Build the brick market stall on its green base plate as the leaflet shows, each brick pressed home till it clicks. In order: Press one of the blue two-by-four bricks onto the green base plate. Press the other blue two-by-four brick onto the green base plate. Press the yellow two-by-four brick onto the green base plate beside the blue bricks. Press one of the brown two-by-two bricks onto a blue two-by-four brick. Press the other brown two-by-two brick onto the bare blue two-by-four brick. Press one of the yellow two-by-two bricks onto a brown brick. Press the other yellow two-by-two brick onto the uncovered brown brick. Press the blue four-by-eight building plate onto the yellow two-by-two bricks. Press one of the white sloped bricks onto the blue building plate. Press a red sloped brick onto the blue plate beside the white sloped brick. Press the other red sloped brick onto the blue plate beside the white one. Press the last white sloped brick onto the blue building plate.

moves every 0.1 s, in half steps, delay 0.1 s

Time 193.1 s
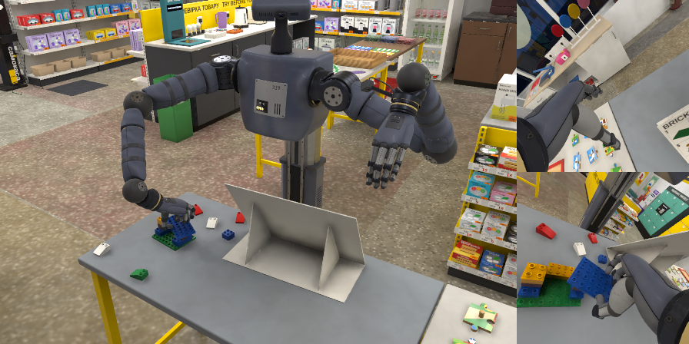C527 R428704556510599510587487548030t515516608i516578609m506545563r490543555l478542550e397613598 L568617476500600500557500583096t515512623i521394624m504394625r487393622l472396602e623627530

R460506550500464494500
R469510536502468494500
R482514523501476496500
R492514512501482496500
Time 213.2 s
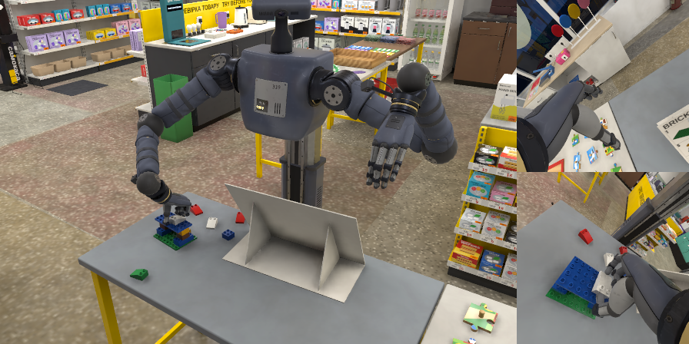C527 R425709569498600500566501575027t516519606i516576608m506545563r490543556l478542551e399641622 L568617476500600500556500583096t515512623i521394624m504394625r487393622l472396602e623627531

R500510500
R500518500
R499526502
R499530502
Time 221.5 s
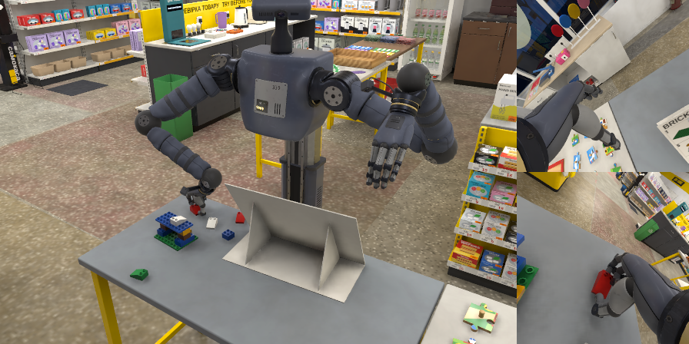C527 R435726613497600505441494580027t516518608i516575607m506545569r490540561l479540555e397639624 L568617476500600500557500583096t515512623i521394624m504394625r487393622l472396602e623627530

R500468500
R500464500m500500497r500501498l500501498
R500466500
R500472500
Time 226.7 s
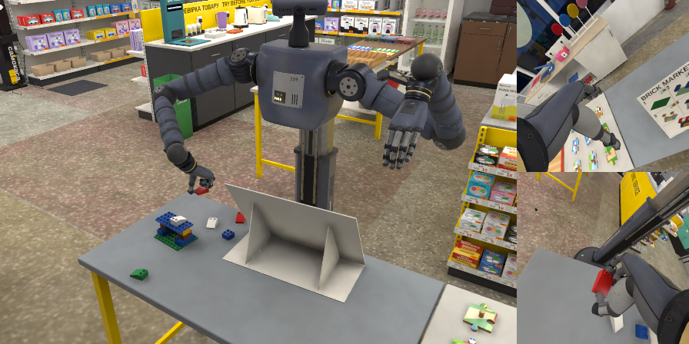C527 R440707616494600499579505561026t517520607i517577608m506545563r489542556l478541551e406626665 L583617499500600500557500582096t515512623i521394624m504394625r487393622l472396602e638627553

R491494482496538501500e499494523
R491494484496538501500e499492521
R491494482496538501500
R491496482496538501500
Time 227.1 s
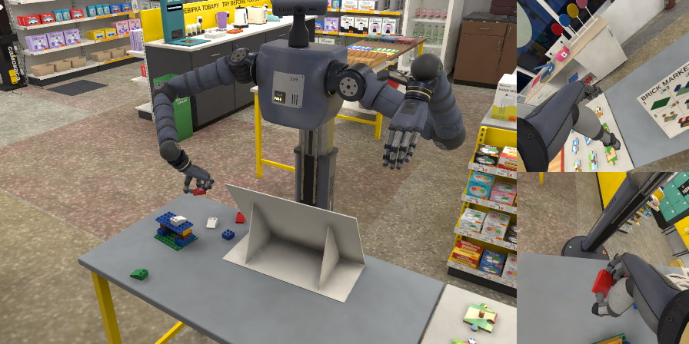C527 R438706612493600498593507536026t517520607i517577608m506545563r489542556l478541551e405625669 L583617499500600500557500582096t515512623i521394624m504394625r487393622l472396602e638627553

R491494482494538500500
R489494482494538500500
R489494482496538499500
R491496482496538499500
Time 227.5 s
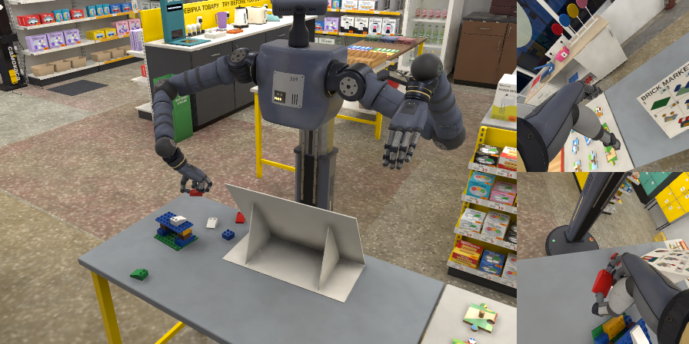C527 R436705608492600497599508509026t517520607i517577608m506545563r489542556l478541551e405623674 L583617499500600500557500582096t515512623i521394624m504394625r487393622l472396602e638627553

R491496482494538500500
R489494482494536500500
R489494482496538499500
R491496482496538499500
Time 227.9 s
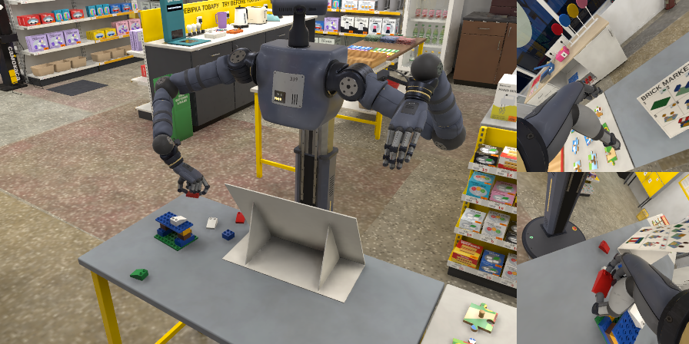C527 R434704604492600496598507481026t517520607i517577608m506545563r489543556l478541551e406622678 L583617499500600500557500582096t515512623i521394624m504394625r487393622l472396602e638627553

R491494482494538500500
R489494482494538500500
R489496482494538498500
R491496482494538498500e500490513
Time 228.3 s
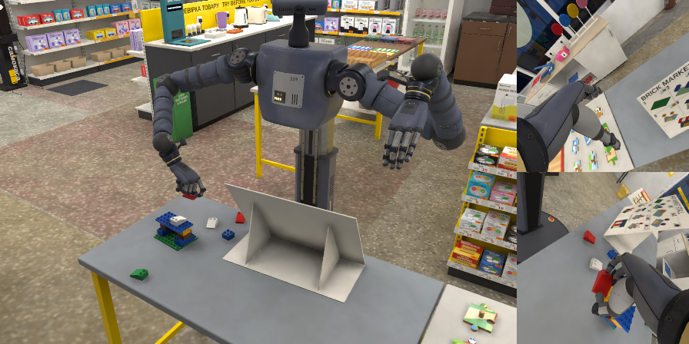C527 R432703600491599495588505454026t517520607i517577608m506545563r489542556l478541551e406621682 L583617499500600500557500582096t515512623i521394624m504394625r487393622l472396602e638627553

R491494482494538498500e499488510
R491494482494538498500
R491496482494538500500
R489496482494536500500
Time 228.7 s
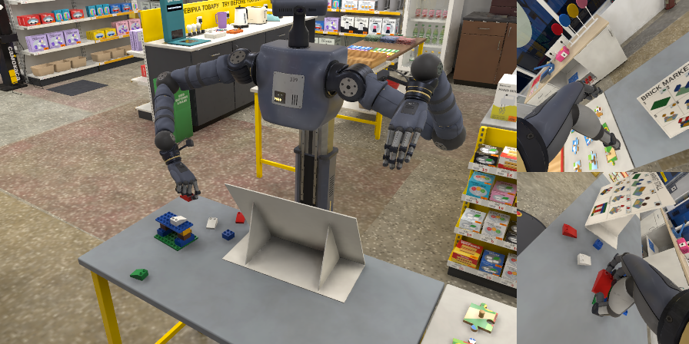C527 R430702596491599494572502431026t517520607i517577608m506545563r489543556l478541551e406619684 L583617499500600500557500582096t515512623i521394624m504394625r487393622l472396602e639627553

R489496482494538498500
R491496482494538498500
R491496482494538498500
R489496482494538498500
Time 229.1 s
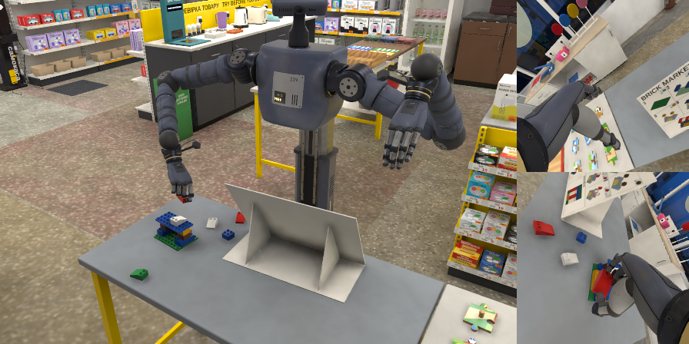C527 R428701592490599492553499415026t516520607i517577608m506545563r489543556l478541551e407619686 L583617499500600500557500582096t515512623i521394624m504394625r487393622l472396602e639627553

R489496482495538496500
R491498482495538496500
R491498482494540498500
R490498480494540498500
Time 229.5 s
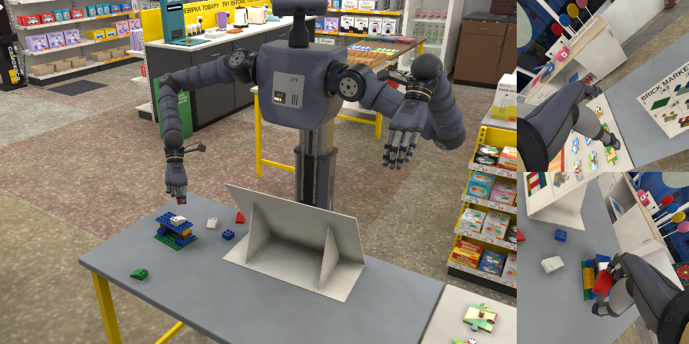C527 R426700588490599491525494403026t516520607i517577608m506545563r489543556l478541551e408622687 L583617499500600500557500582096t515512623i521394624m504394625r487393622l472396602e639627553

R489498482494538498500
R489498482494538498500
R489498482494538498500
R490498480494538498500
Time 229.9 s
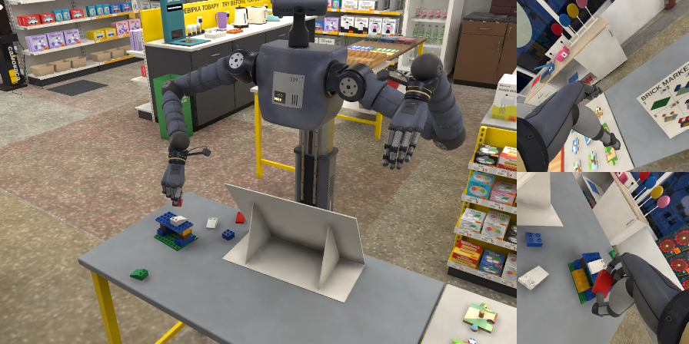C527 R423700584489599490497490401026t516520607i517577608m506545563r489543556l478541551e410628687 L583617499500600500557500582096t515512623i521394624m504394625r487393622l472396602e639627553

R490500480494538498500
R492502480495538496500
R491504482495538496500
R491506484494538498500
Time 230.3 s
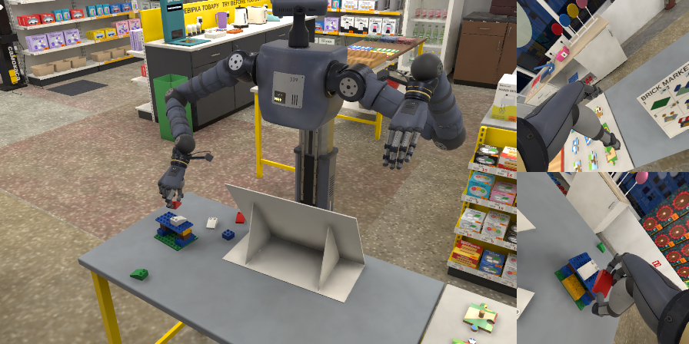C527 R422700580489599489472487405026t516520607i517577608m506545563r489543556l478541551e413636684 L583617499500600500557500582096t515512623i521394624m504394625r487393622l472396602e639627553

R492506487492538497500e518536479
R495508490492538497500e515532480
R496508492494534498500t501513494i501487498e517532481
R499508496497526497500
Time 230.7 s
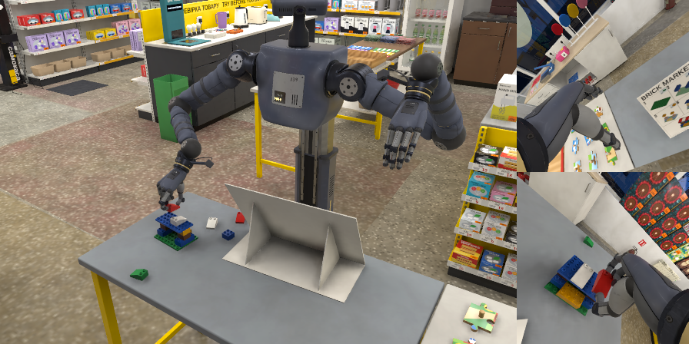C527 R420701577488599488447483417026t516520607i517577608m506545563r489543556l478541551e416643680 L583617499500600500557500582096t515512623i521394624m504394625r487393622l472396602e638627553

R500506500498518499500
hold
R500502500500502500500
hold
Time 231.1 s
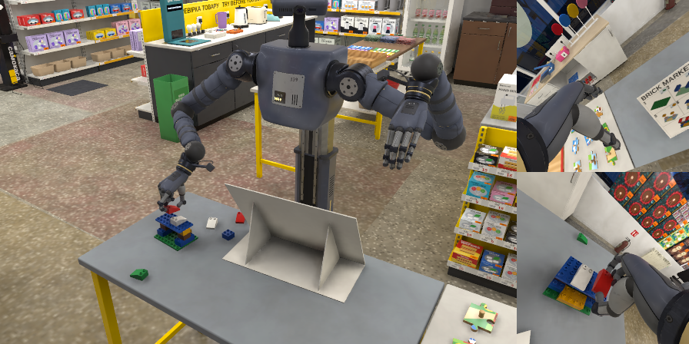C527 R420702576487598488435482426026t517520607i516578609m506545563r489543556l478541551e419648678 L583617499500600500557500582096t515512623i521394624m504394625r487393622l472396602e638627553

hold
R501500496499498502500
R502502494501496503500
R502510494501496503500
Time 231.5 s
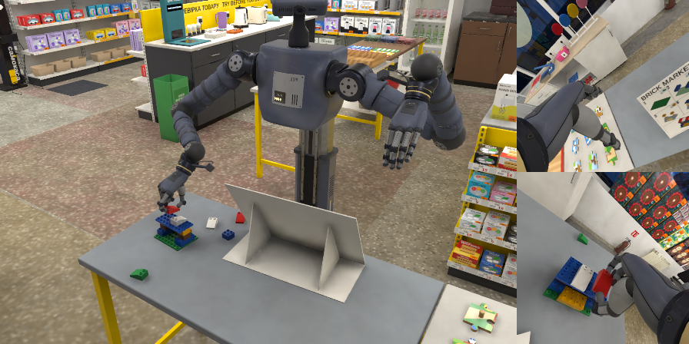C527 R420702576487598487436482425026t517520607i516578609m506545563r489543556l478541551e419648678 L583617499500600500557500582096t515512623i521394624m504394625r487393622l472396602e638627553

R501520498
R502522501t499512494i502485496
R500520500
R500514500
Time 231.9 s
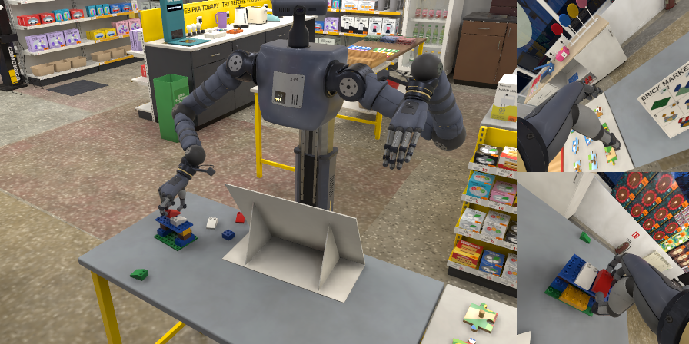C527 R420706575486598488437482424026t517520607i516578609m506545563r489543556l478541551e420649677 L583617499500600500557500582096t515512623i521394624m504394625r487393622l472396602e638627553

R500508500
R499504496
R501502492501500498500
R501502492506500494500
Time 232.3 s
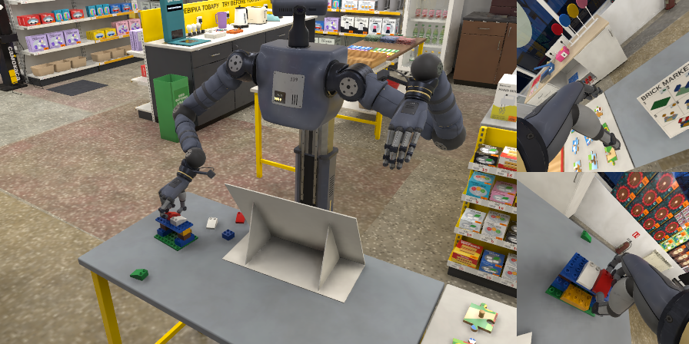C527 R420708575487598488437482424026t517521607i516578609m506545563r489543556l478541551e421650677 L583617499500600500557500582096t515512623i521394624m504394625r487393622l472396602e638627553

R498502493512500489500
R498504495515500488500
R497506497515500488500
hold
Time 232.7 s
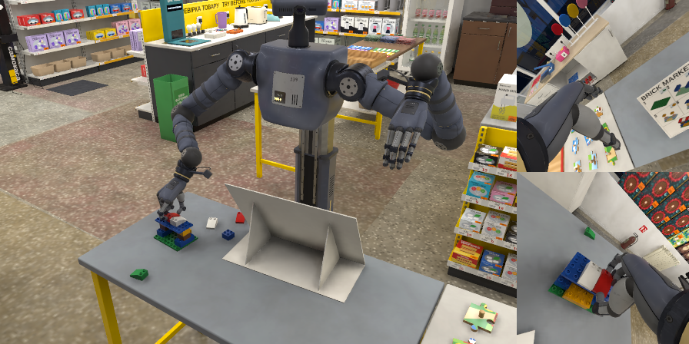C527 R420708574493600495436491423026t516521607i516578609m506545563r489543556l478541551e419650673 L583617499500600500557500582096t515512623i521394624m504394625r487393622l472396602e638627553

R500504500503500497500
hold
hold
R500510500
R500518500
